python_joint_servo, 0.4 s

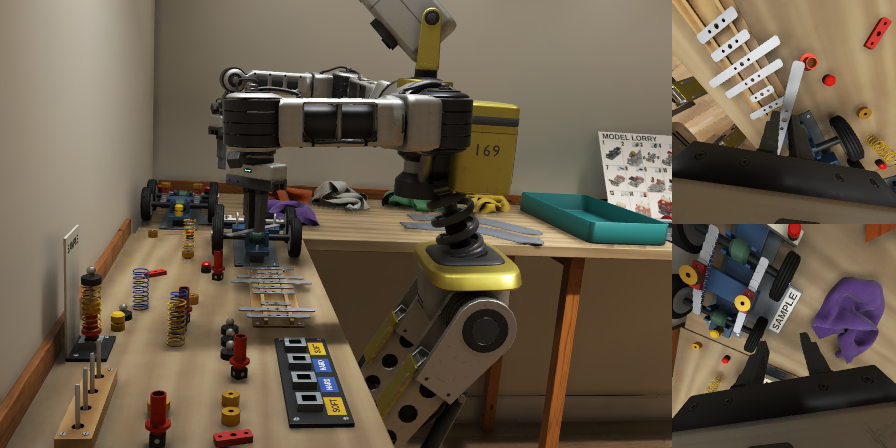R joints 112 74 -111 88 -84 90 -124, 430 -459 151, 0 0 -100, -68 -73 0, 44. L joints 87 17 -91 110 -92 89 -35, 343 4 97, -1 1 -100, 79 -61 -1, 13. Torso joints 372. Base. Camera 291 1311 384, -8 -98 -21, -100 6 7
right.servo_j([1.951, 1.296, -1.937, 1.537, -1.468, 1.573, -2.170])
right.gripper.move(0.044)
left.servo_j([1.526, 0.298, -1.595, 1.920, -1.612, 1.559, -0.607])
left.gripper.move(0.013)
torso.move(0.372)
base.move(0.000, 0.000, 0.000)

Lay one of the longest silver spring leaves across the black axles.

right.servo_j([1.951, 1.297, -1.937, 1.536, -1.467, 1.573, -2.170])
left.servo_j([1.548, -0.034, -1.559, 1.528, -1.592, 1.585, -0.172])
left.gripper.move(0.000)
